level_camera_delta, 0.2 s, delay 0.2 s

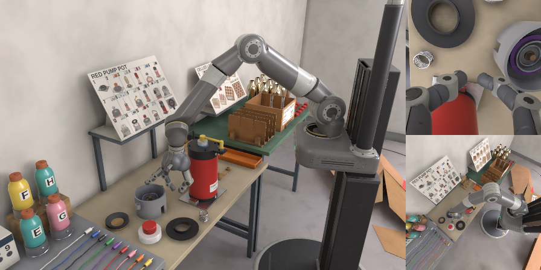R -116 787 1166, -4 100 2, -92 -5 39, 14, tips 0 -21 175, 30 121 161, 0 16 177, -30 122 159. Base. Camera 930, 0 42 91, 100 1 0

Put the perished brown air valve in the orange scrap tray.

R411482523500500502497t500502501i500503497m500498500r500502497
